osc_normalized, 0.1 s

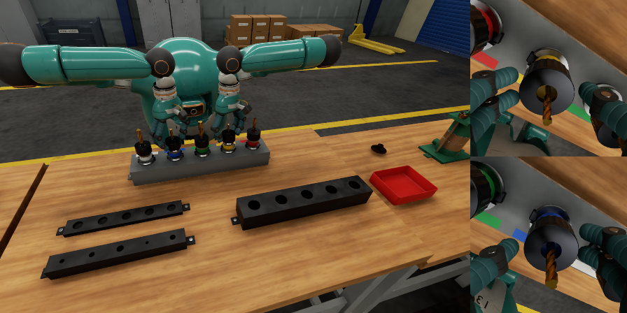R 350 -79 128, 0 0 -100, 55 -83 0, 54, tips 0 -36 145, 12 35 146, -12 35 147. L 352 98 126, -1 0 -100, 51 -86 0, 54, tips 0 36 145, 12 -35 146, -12 -34 146. Base. Camera 969 -61 549, -74 22 -63, 26 96 3

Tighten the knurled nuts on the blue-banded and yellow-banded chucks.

[-0.002, -0.001, 0.001, -0.001, 0.000, 0.311, 0.14, 0.000, 0.000, 0.000, 0.000, 0.000, 0.000, 0.000, 0.000, 0.000, 0.002, 0.000, -0.002, -0.002, 0.000, 0.317, 0.14, 0.000, 0.000, 0.000, 0.000, 0.000, 0.000, 0.000, 0.000, 0.000, 0.000, 0.000, 0.000]
